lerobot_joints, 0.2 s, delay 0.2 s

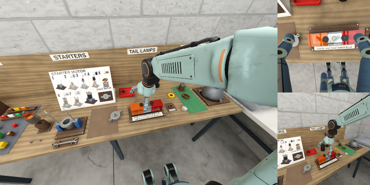R joints -12 -5 112 -3 44 139, 432 84 208, 31 6 -95, -54 -81 -23, 142, tips 0 -79 147, 70 40 147, -69 40 147. Torso joints 160. Base. Camera 61 192 615, 71 -16 -69, -22 -98 0
{"j1.pos": -11.6, "j2.pos": -5.4, "j3.pos": 112.4, "j4.pos": -3.4, "j5.pos": 43.5, "j6.pos": 138.6, "grip.pos": 100, "thumb_x.pos": 0.0, "thumb_y.pos": -79.4, "thumb_z.pos": 147.4, "index_x.pos": 69.6, "index_y.pos": 40.2, "index_z.pos": 146.8, "middle_x.pos": -68.8, "middle_y.pos": 39.7, "middle_z.pos": 146.9, "t1.pos": 160.3, "forward.pos": 0.0, "left.pos": 0.0, "turn_left.pos": 0.0}

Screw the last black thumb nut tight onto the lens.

{"j1.pos": -13.0, "j2.pos": -19.9, "j3.pos": 125.3, "j4.pos": -6.2, "j5.pos": 28.7, "j6.pos": 123.6, "grip.pos": 100, "thumb_x.pos": 0.0, "thumb_y.pos": -81.9, "thumb_z.pos": 146.7, "index_x.pos": 71.4, "index_y.pos": 41.1, "index_z.pos": 146.4, "middle_x.pos": -70.7, "middle_y.pos": 40.6, "middle_z.pos": 146.4, "t1.pos": 160.2, "forward.pos": 0.0, "left.pos": -0.1, "turn_left.pos": 0.0}
